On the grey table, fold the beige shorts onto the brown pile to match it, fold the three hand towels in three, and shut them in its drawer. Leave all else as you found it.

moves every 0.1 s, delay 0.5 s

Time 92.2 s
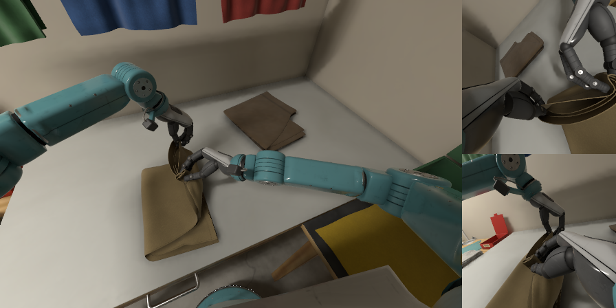C550 R466602318421554470461495592006t515544624i522564625m504565625e585586298 L453601348475596491424475441000t517451623i522437625m505447625e403550283 E488550

R465477486502500495500e454485513 L466477487500500497500
R465478486502500495500 L465479487501500497500
R467479486502500495500 L466480487501500497500
R470482487502500495500 L469483488500500498500
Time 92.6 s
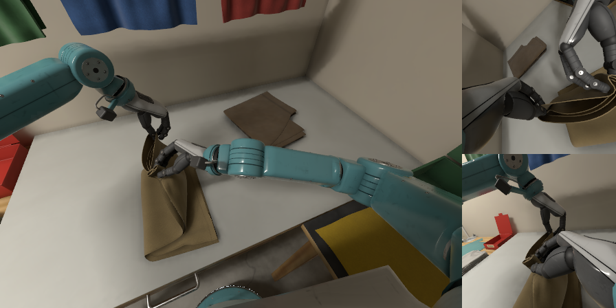C550 R454591313425559471461495592006t515544624i522564625m504565625e569584305 L441591344479598492423479440000t517451623i522437625m505447625e391546275 E488550

R474486490502500496500 L474486490500500498500
R478489492 L479489492
R483491493501500498500e481486501 L483493494500500499500
R489494495e487484503 L488495496
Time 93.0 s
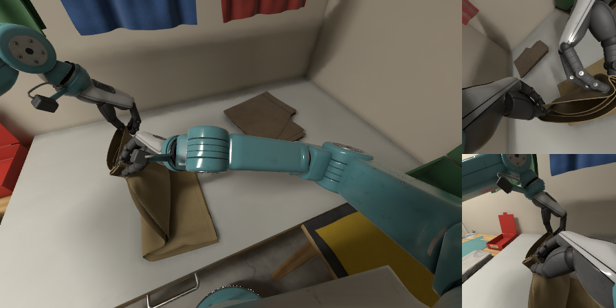C550 R438581306430566473460495592006t515544624i522564625m504565625e549577309 L425581337484599494422484440000t517451623i522437625m505447625e382544265 E488550

R494497497e494490502 L493497498500500499500
hold
hold
hold
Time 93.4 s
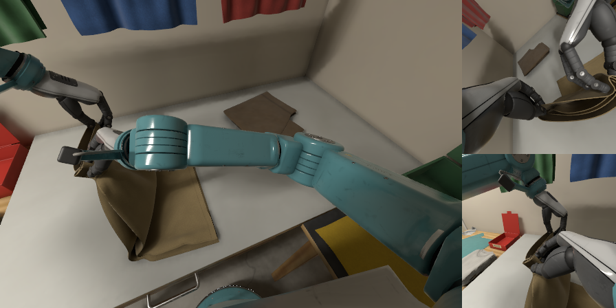C550 R429576303433570474460495591006t515544624i522564625m504565625e537571309 L416576334486599494421486440000t517451623i522437625m505447625e378543260 E488550

hold
hold
hold
hold
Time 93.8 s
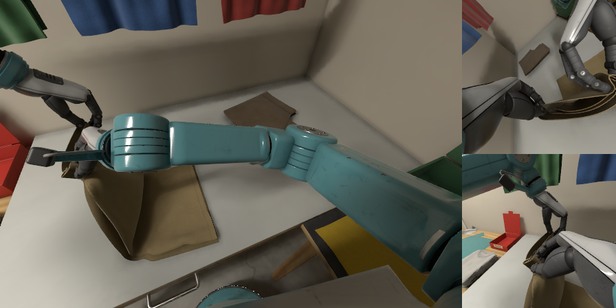C550 R427575302434570475460495592006t515544624i522564625m504565625e535569309 L414575333488599495421487440000t517451623i522437625m505447625e377543259 E488550

hold
hold
hold
hold
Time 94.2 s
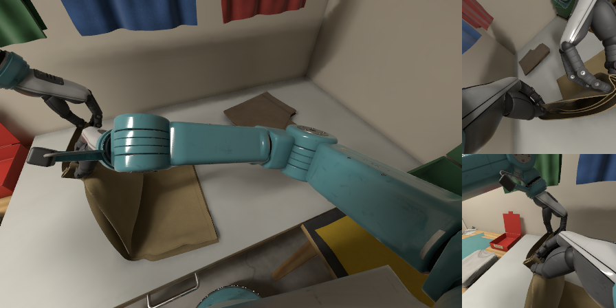C550 R427575302434570475460495592006t515544624i522564625m504565625e535569309 L414575333487599495421487440000t517451623i522437625m505447625e377543259 E488550

R504503502 L504503502500500501500
R509506503499500501500 L509506503
R514510505499500503500 L514510505499500502500
R516512506499500504500 L516512507499500502500
R519516508498500504500 L519515508499500503500
R522518509498500505500 L521517509499500503500e510502513
R523519509498500505500 L523519509499500503500
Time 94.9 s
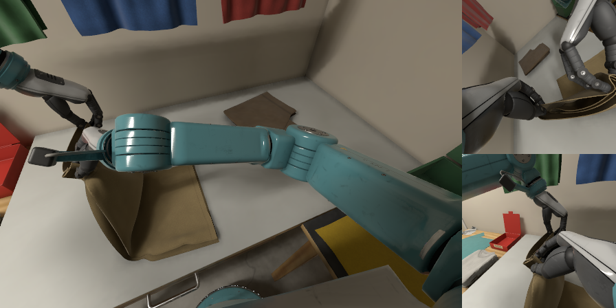C550 R428576303433570475460495592006t515544624i522564625m504565625e537571310 L415576334487599495421486440000t517451623i522437625m505447625e378543260 E488550

R523520509497499505500 L523519510499500503500
R523521508497499506500e534514492 L523520509499500503500
R523522508498500506500e533513490 L522520509499500503500
R522522508498500505500 L522520509499500503500
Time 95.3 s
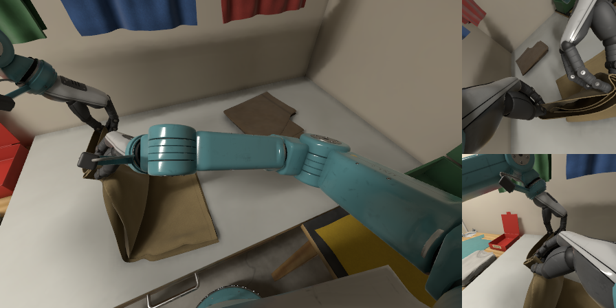C550 R435582305429566473461495592006t515544624i522564625m504565625e549578309 L422582336483598493422482440000t517451623i522437625m505447625e382544265 E488550

R521522508498500505500 L521521509499500503500
R521523508497500505500 L521522508499500503500
R521524507497500506500 L520522508499500504500
R521524507498500506500 L520522508499500504500
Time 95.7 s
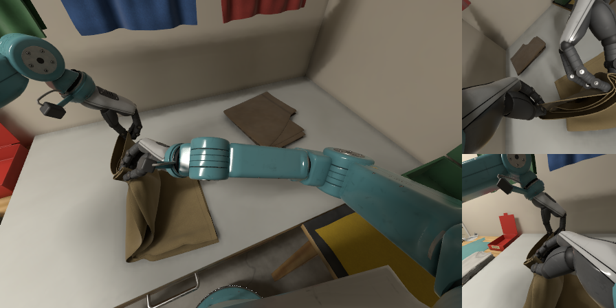C550 R446591310424558471461494592006t515544624i522564625m504565625e563584305 L433591341478597491423477441000t517451623i522437625m505447625e388547272 E488550

R520524507498500505500 L520523508499500503500
R520524507498500505500 L520522508499500503500
R520524507498500505500 L520522508499500503500
R521523507497500505500 L520523508499500503500
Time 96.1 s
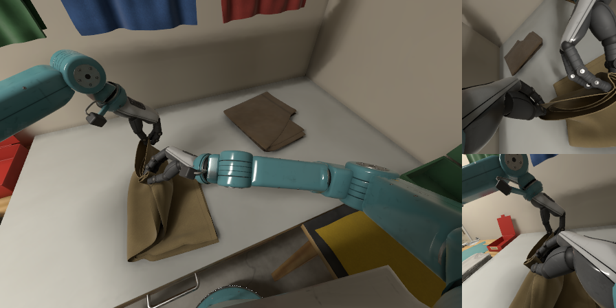C550 R454600313420551469461495592006t515544624i522564625m504565625e575589299 L441599344474596489424473441000t517451623i522437625m505447625e396550278 E488550

R521522507497500506500 L519522508499500503500
R520521507497500506500 L518520508499500504500e525504510
R518518506498500506500 L517519507499500504500e526503509
R516515505498500506500 L515516506499500504500
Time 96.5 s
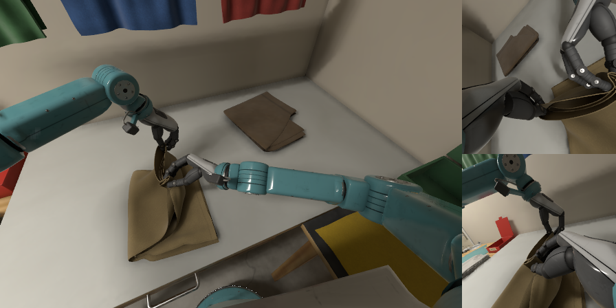C550 R462610316416544468462494592006t515544624i522564625m504565625e584591293 L449609347469594487426467442000t517451623i522437625m505447625e406554283 E488550

R514512504498500505500 L512513505499500503500
R510510503498500503500 L509510504500500503500
R507507502499500502500 L506507503500500502500
R504504501499499501500 L503503502
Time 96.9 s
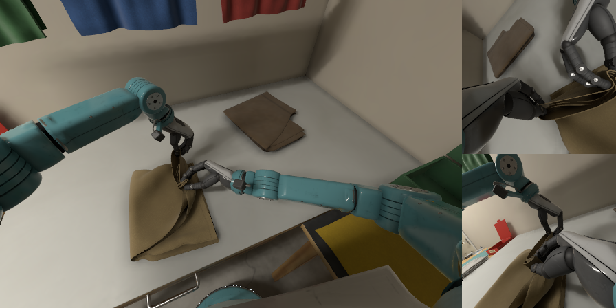C550 R471618319413535466462494592006t515544624i522564625m504565625e590591289 L457618350464592485427462443000t517451623i522437625m505447625e417556288 E488550

L501501501
R500500500500500500500
hold
hold
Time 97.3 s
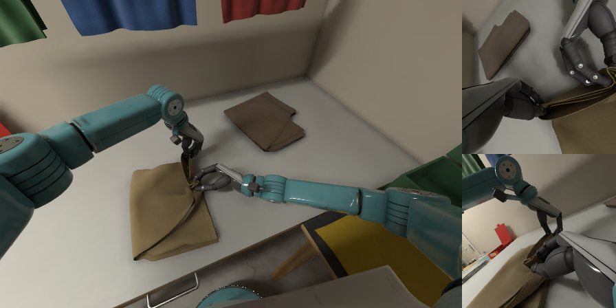C550 R476623321410528466463494593006t515544624i522564625m504565625e591591288 L462624352460590484429458443000t517451623i522437625m505447625e424558290 E488550

R503501501 L503500502
R506501502 L507501504
R508501502 L509502505
R507501502 L508502505
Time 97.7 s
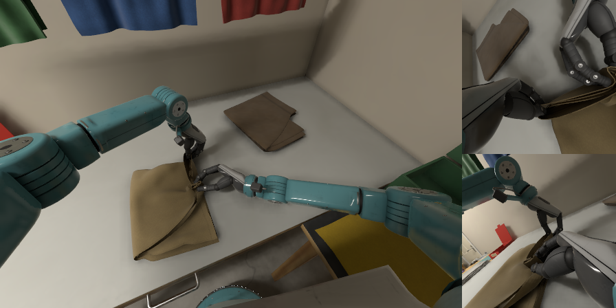C550 R477623321410527465462494592006t515544624i522564625m504565625e592591289 L462624352460590484429458443000t517451623i522437625m505447625e425558290 E488550

R504500501 L505501503
hold
L500499501
hold
